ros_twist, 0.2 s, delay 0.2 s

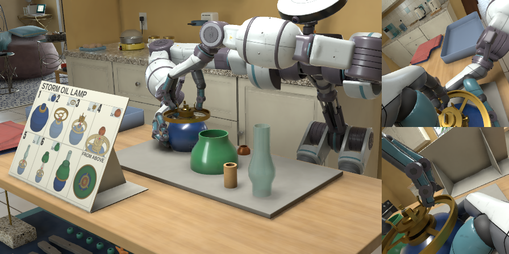R 641 -239 916, 24 86 -45, 97 -26 1, 119, tips 21 -21 149, 30 134 152, 6 124 156. L 641 -220 1021, 0 0 -100, -27 96 0, 64, tips 22 -16 154, 34 -100 155, 9 -100 155. Camera 1973 732 1418, -79 -55 -28, -56 82 -4

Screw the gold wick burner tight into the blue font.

right_twist: {linear: {x: 0.000, y: 0.000, z: 0.000}, angular: {x: 0.00, y: 0.00, z: 0.00}}
right_gripper: {position: 0.114}
right_thumb: {thumb_x: 0.000, thumb_y: 0.000, thumb_z: 0.000}
right_index: {index_x: 0.000, index_y: 0.000, index_z: 0.000}
right_middle: {middle_x: 0.000, middle_y: 0.000, middle_z: 0.000}
left_twist: {linear: {x: 0.000, y: -0.003, z: 0.004}, angular: {x: -0.03, y: 0.02, z: 1.54}}
left_gripper: {position: 0.064}
left_thumb: {thumb_x: 0.000, thumb_y: 0.000, thumb_z: 0.000}
left_index: {index_x: 0.000, index_y: 0.000, index_z: 0.000}
left_middle: {middle_x: 0.000, middle_y: 0.000, middle_z: 0.000}
